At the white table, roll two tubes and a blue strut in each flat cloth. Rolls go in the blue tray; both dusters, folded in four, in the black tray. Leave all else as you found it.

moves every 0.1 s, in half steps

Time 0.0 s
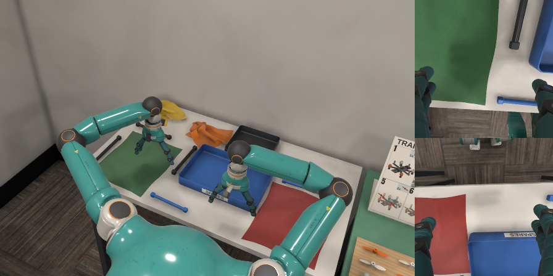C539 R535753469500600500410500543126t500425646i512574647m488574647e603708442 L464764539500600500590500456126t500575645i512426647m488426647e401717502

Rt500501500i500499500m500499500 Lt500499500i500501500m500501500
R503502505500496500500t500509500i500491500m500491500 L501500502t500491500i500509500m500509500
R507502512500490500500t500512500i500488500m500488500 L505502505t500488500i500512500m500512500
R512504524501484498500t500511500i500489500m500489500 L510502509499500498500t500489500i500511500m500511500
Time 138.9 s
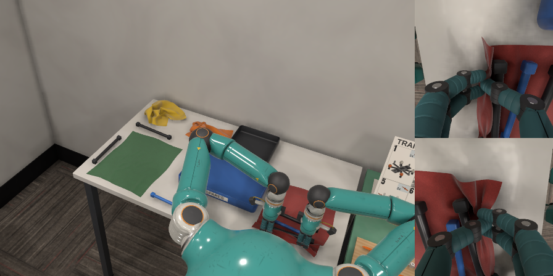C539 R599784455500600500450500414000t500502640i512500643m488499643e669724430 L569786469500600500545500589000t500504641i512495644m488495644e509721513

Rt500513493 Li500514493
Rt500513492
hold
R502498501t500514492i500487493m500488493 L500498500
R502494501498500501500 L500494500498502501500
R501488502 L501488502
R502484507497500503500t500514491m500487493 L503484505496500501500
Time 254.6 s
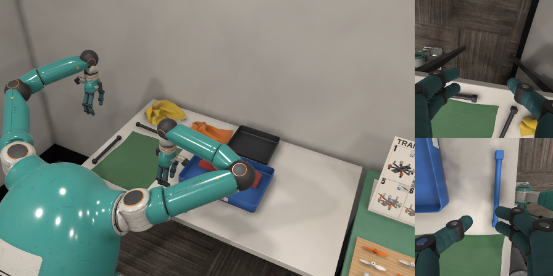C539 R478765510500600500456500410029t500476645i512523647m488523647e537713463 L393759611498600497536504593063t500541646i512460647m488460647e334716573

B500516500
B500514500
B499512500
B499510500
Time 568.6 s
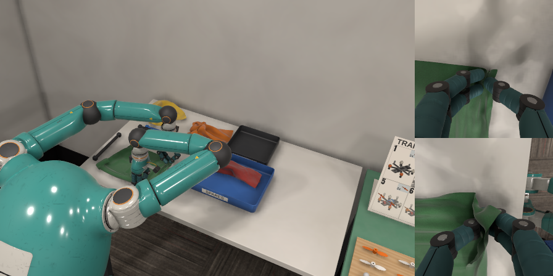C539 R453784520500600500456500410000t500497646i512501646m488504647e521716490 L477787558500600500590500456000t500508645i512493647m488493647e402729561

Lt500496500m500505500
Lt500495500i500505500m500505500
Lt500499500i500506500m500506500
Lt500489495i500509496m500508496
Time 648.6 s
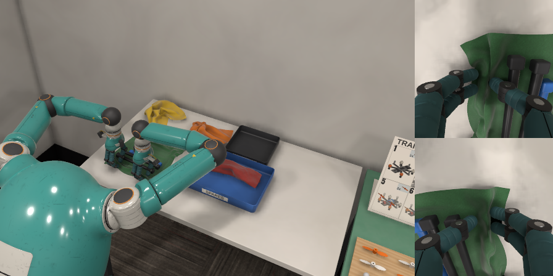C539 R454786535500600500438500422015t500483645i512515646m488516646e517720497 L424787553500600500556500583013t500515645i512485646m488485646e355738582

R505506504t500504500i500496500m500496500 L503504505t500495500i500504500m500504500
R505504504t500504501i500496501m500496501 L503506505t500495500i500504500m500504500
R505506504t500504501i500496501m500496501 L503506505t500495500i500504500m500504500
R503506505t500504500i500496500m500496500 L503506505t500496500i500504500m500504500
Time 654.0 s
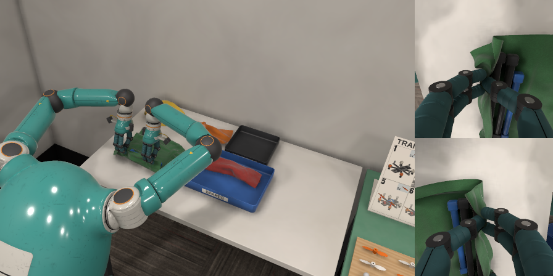C539 R459775546491598482450480416000t500493646i512504647m488503647e514720502 L430778562491598481550520584000t500506645i512495646m488495646e361732581

hold
hold
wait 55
Le499468498
Le497442495
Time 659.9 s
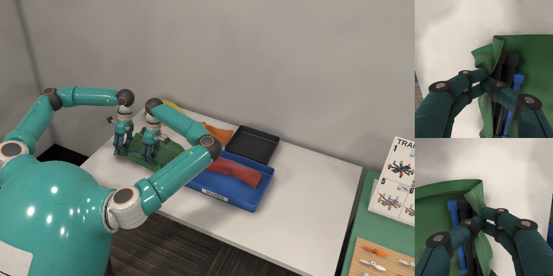C539 R459775546491598481450480416000t500493646i512504647m488503647e514720502 L430778562491598482550520584000t500506645i512495646m488495646e361729581

Re500502500 L500498500e496436491
Le498424487
Re498494499 L502498501500500500500e500432485
Le504446485
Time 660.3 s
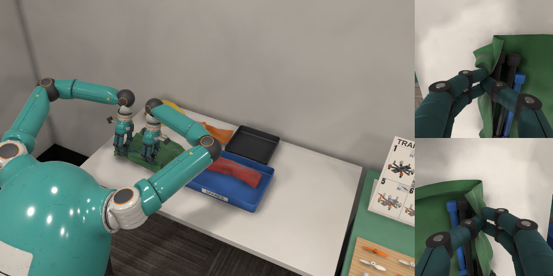C539 R459775546492598482449480416000t500493646i512504647m488503647e514721502 L430778562491598481550521584000t500506645i512495646m488495646e360716579

Le505440481
Le508444479
Le508446477
L501498498e512446474
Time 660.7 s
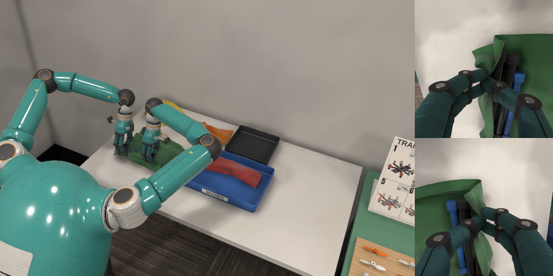C539 R459775546491598482450480416000t500493646i512504647m488503647e514720501 L430778562491598481550521584000t500506645i512495646m488495646e362704574

Le512448472
R499500502498500501500 L502498501498502499500e516456473
R503500505493500504500 L505500505493502502500e518482487
R506502508488500505500 L506502508488500505500
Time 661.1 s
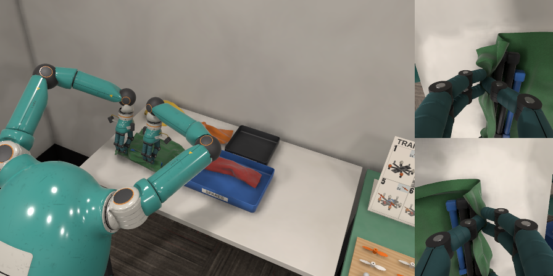C539 R459775547490597478450476417000t500493646i512504647m488503647e513720502 L430778563489597478550524583000t500506645i512495646m488495646e365696569

R509502513485500508500 L506502510483500508500
R506504514483500510500 L507504512481500509500
R508504515479500509500 L509504513480500511500
R508506515476500510500 L509506513478500510500
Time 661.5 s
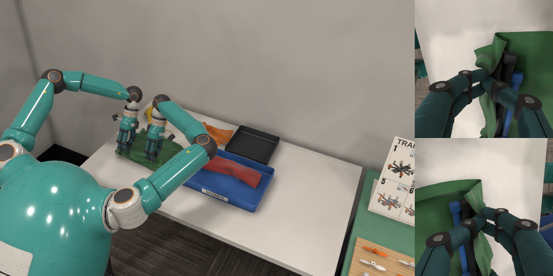C539 R461775549484593467452463420000t500493646i512504647m488503647e510724506 L431778564483593467548537579000t500506645i512495646m488495646e370702571

R508508515476500512500 L509506513476500512500
R508508515476500512500 L507506512476500512500
R508510515476500512500e471520527 L507508512476500512500
R508512515476500510500e468512526 L507508512476500512500
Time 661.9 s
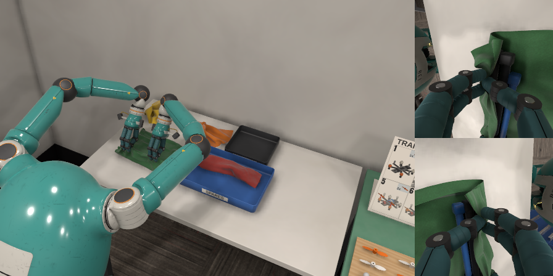C539 R462777552476584451456445429000t500493646i512504647m488503647e505729512 L433779567476584451544554571000t500506645i512495646m488495646e378712572

R509512513476500510500e465510528 L507510512476500512500
R507512512478500510500e463512529 L505510512478500510500
R507512510478500510500e456502531 L504510509480500511500
R506512510481500509500e448482531 L502510507480502511500
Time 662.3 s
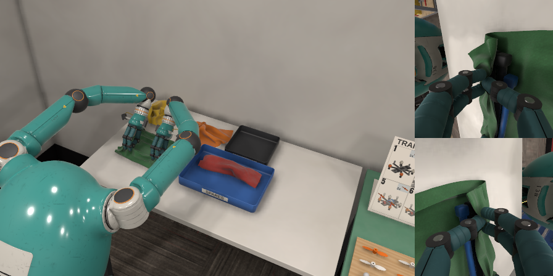C539 R464779555469570436462429441000t500493646i512504647m488503646e496730519 L434781569469571437538571560000t500506645i512495646m488495646e387723570

R501512504484498506500e449478527 L499518498481502509500e549530474
R501508502489498503500e454480522 L497514497488500507500e548500470
R505502505495500503500e458480517 L503498505e545484467
R504500507e472486511 L506494508501498498500e532488476
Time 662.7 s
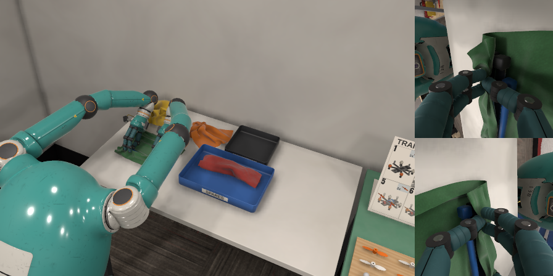C539 R464781556467564431464424446000t500493646i512504647m488503646e486726523 L434783569466564431535576554000t500506645i512495646m488495646e397726564

Re488494505
R502500501 L499500502500500500500
hold
hold
hold
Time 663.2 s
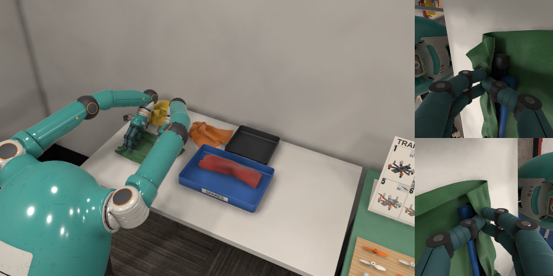C539 R465781556467565431464424446000t500493646i512504647m488503646e485725524 L434782570466565432536576554000t500506645i512495646m488495646e399725563

L500502500
hold
hold
hold
hold
hold
hold
hold
hold
hold
hold
hold
hold
Rm500480489
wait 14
R498500499t500526484i500480489m500481489 L501498498t500475485i500519490m500519490
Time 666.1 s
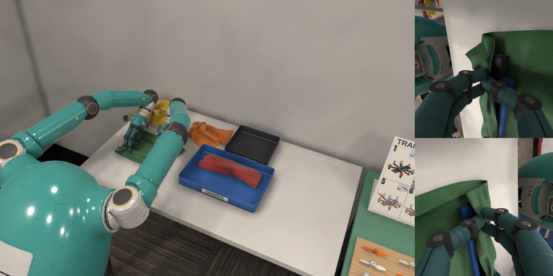C539 R465781556467565431464424446000t500493646i512504647m488503646e485725524 L434782570466565432536576554000t500506645i512495646m488495646e399725563

R499498498t500515491i500490494m500491494 Lt500486491i500509494m500509494
Rt500497498i500506499m500506499 L498498499t500504498i500494499m500495499
R499496498t500487500i500514500m500515500 L498498499t500513500i500486500m500487500
Rt500485501i500515500m500516501 L501496498t500515501i500485501m500485501e505494497
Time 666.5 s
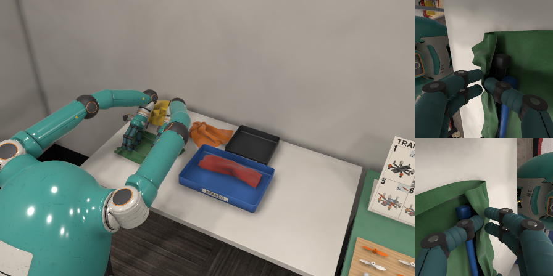C539 R464780556467565431464424446007t500487645i512512646m488512646e486724524 L434782569466565432536576554008t500513644i512488646m488488646e398724563

L501496498i500489501m500489501e506498493
R501498498i500505500m500505500e506504500 Li500496500e502498501
R499500498m500501500e515512498 L498500499498500499500t500505501m500499500
R499504498498502501500t500498500e509510496 L498504499498500501500t500502501
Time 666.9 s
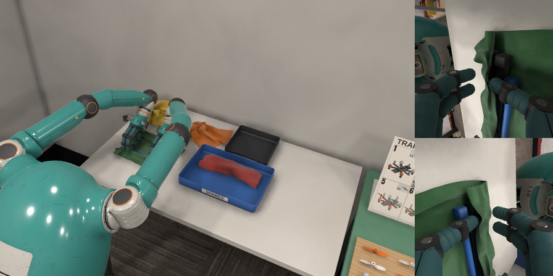C539 R464780555467564431464424446019t500483644i512519646m488519646e487725523 L434782569466564431536576554019t500516644i512481646m488481646e399724563

Re502502501
R500500500500500500500t500496501 Lt500504502
hold
Rt500496502 Lt500505501
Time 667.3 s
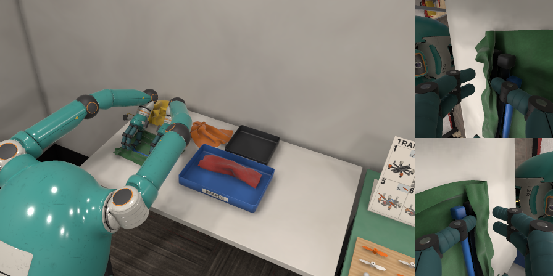C539 R464779555466564431464424446021t500481645i512519646m488519647e487725523 L434781569466564431536576554021t500518645i512481646m488481646e399724563

Rt500496502 Lt500505501
Rt500495502
Lt500505502
R501502502
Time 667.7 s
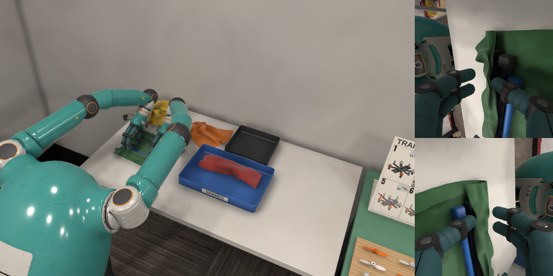C539 R464779555466564431464424446021t500481645i512519646m488519647e487725523 L434781569466564431536576554021t500519645i512481646m488481646e399724563

R502502507505500497500 L501502504507500498500t500506502
R505504512514500494500t500495501e515490492 L504504509514500494500t500506502e482470505
R508502515522500490500 L507502512519500491500e477464508
R508502515524500488500t500494501 L508502515524500488500t500507502e473456509
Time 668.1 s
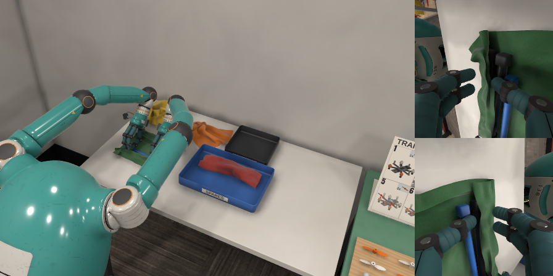C539 R465779558470573439460432438021t500481645i512519646m488519647e489722522 L435781571469573439540568561021t500519645i512481646m488481646e396719564

R505500512527500487500t500493502 L505502512529500487500e461440506
R503502505529500485500 L501502504529500485500t500507502e455434506
R500498500531500486500 L500498500532500484500t500508502e451430503
R495498495532500484500t500494502 L497496497534498485500t500508502e446432501
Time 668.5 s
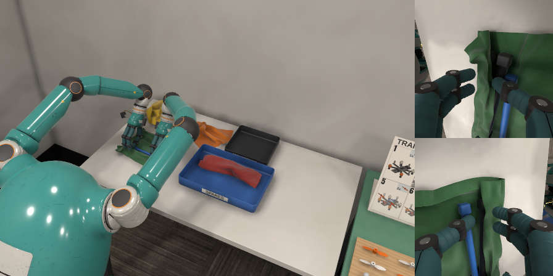C539 R466780559478586454455449427023t500480645i512519646m488519647e495712516 L435781572477586454545552573022t500520645i512481646m488481646e388706565

R492494491534500485500 L493494494534498483500e439436501
R489494488534500485500 L490494491534500483500t500503501e437448503
R487494488534500485500t500499500 L491494489534500485500t500497499e442456500
R487494488534500485500t500503499 L493494490534500485500t500495498e452460495
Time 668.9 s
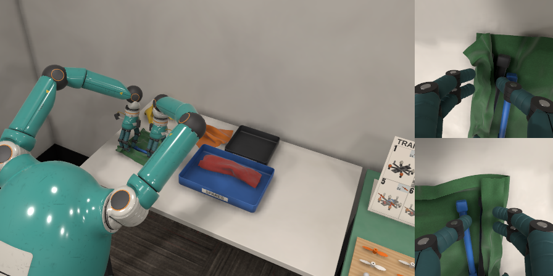C539 R463779557490597479449477417027t500475647i512519646m488519647e500701506 L434780571490597480550523583026t500524647i512481646m488481646e375694565

R489496488534500485500t500505499 L492496491532500484500e457462492
R489500488531500486500t500504499e513474468 L492498491529500485500t500497499e460470493
R488498490527500487500e518490474 L492498491529500487500e467476493
R490500491524500488500e518498480 L493500490526500489500e473482494
